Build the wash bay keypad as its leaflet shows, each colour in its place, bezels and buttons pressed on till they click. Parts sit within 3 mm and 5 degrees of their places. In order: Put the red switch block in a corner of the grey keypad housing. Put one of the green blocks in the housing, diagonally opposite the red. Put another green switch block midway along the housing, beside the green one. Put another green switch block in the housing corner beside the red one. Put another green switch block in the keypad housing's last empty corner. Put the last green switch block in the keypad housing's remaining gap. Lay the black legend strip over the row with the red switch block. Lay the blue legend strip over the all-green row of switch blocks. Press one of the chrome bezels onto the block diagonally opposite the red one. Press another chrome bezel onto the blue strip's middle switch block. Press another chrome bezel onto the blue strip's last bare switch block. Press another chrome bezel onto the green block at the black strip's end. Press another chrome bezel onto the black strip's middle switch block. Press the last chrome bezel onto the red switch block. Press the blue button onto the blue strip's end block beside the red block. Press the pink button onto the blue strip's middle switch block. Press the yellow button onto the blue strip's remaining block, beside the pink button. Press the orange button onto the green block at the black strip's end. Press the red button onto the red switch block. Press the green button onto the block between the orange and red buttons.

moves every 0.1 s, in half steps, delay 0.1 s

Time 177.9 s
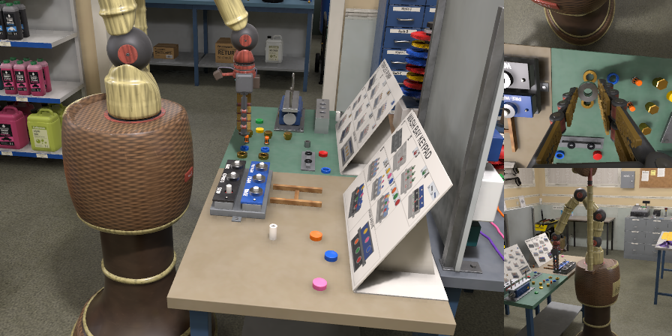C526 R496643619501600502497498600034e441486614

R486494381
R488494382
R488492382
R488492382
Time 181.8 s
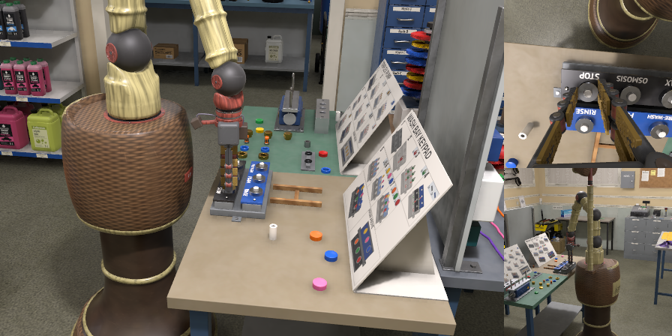C526 R489653542500600500497500600034e449494578

hold
R498496501500500500500
hold
R498490501
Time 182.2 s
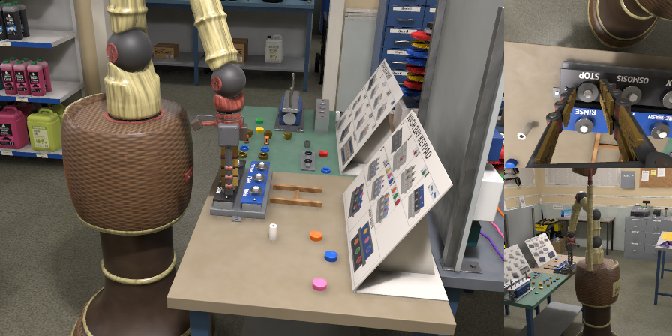C526 R489653542501600500497500600041e449494578

R500480500
R500476500500500502479
hold
hold
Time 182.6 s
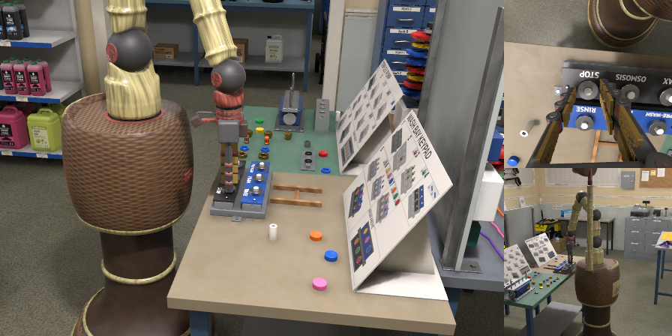C526 R489651542500600500497500600041e447493579

hold
hold
hold
hold
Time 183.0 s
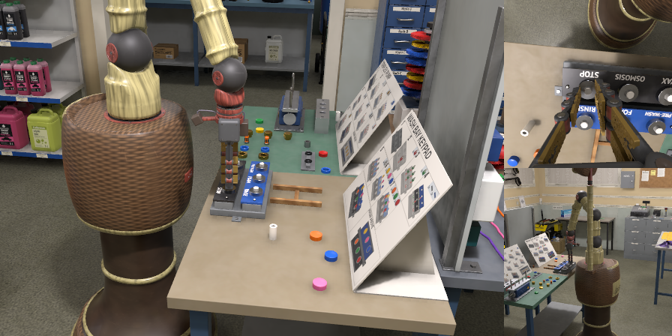C526 R489650542500600500497500600020e447493579

hold
R498502501
R498510501
R498514501
R500514500
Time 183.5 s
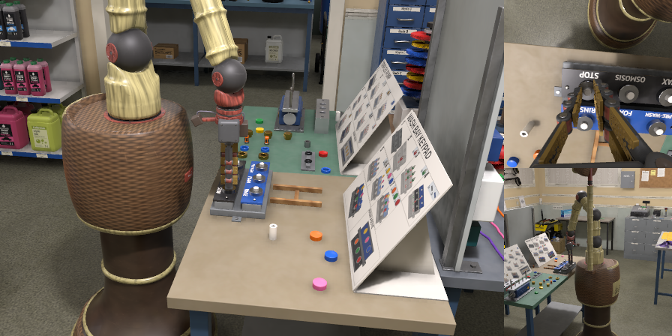C526 R489651542500600500497500600020e448493579

R500516502
R500518502
R500520502
hold
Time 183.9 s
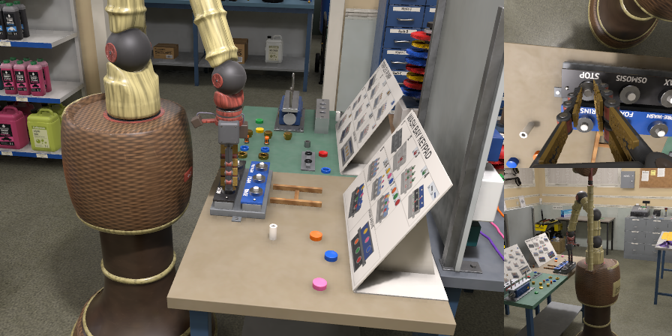C526 R489652542500600500497500600020e449494578

hold
R500504502
R500492502500500498523
R500488502
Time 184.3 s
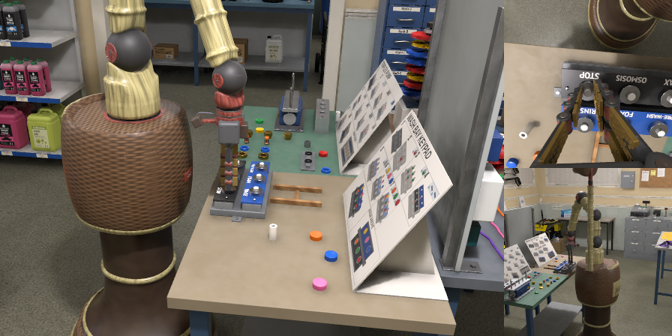C526 R489652542499600500497500600020e449494578

hold
R493492502500500500500
hold
hold
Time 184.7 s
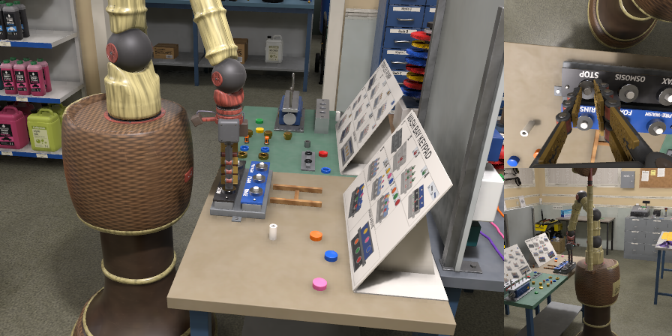C526 R489651542500600500497500600024e447493579

hold
hold
R500498502
R500506502
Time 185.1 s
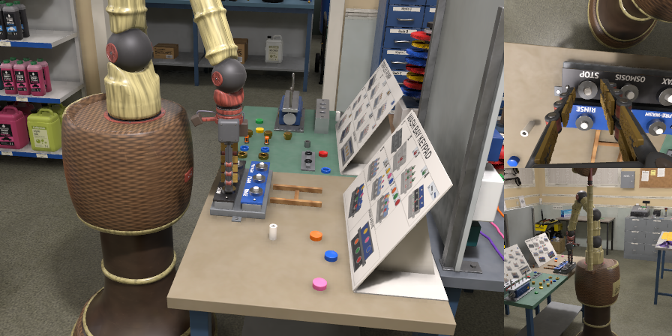C526 R489651542500600500497500600043e447493579

R498514501500500500460
R498512501500500500460
R498504500500500500460
hold
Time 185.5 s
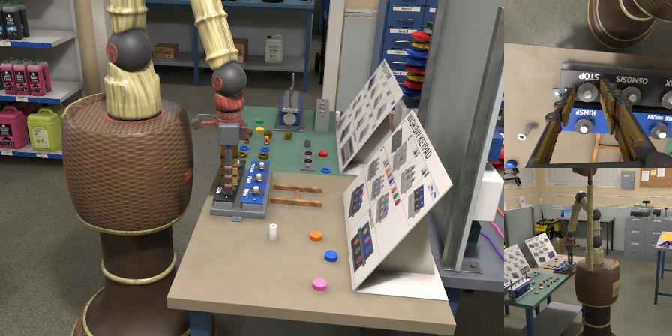C526 R489653542500600500497500600043e449494578

hold
R500496502500500500460
hold
hold
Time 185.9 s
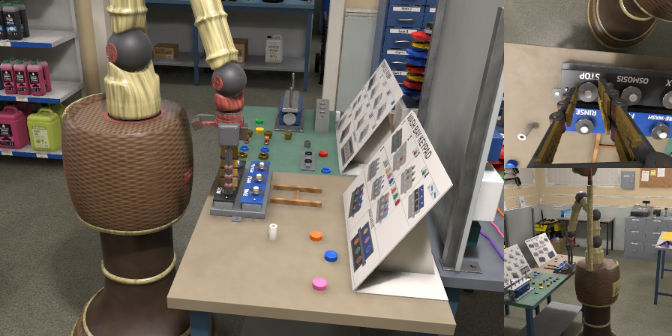C526 R489653542500600500497500600034e449494578

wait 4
R500494502
R500492502
hold
hold
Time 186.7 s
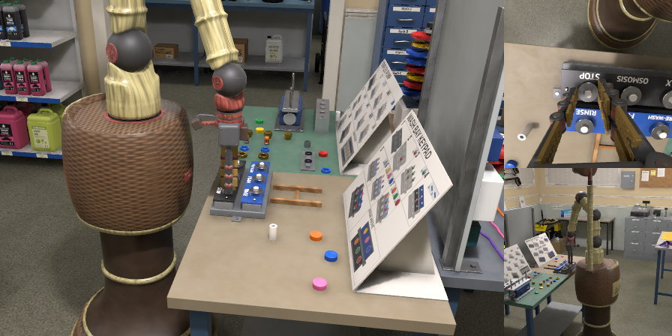C526 R489653542500600500497500600034e449494578

R500490502500500498510
R500490502500500498507
hold
hold
